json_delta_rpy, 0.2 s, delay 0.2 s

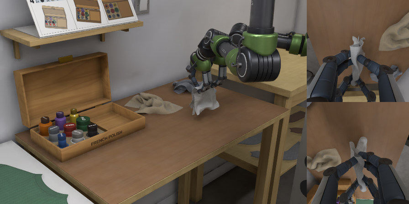R 438 -35 962, 6 13 -99, -99 -7 -7, 0, tips 0 -7 143, 12 9 145, -12 9 145. L 432 50 962, 8 -11 -99, 100 7 7, 0, tips 0 7 141, 12 -10 145, -12 -11 145. Base. Camera -589 1149 1527, 71 -59 -39, -64 -77 1

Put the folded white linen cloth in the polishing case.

{"right": {"position": {"x": 0.0, "y": 0.9, "z": 0.0}}, "left": {"position": {"x": 0.0, "y": 0.9, "z": 0.0}}, "base": {"forward": 0.0, "left": 46.8, "turn_left": 0.0}}
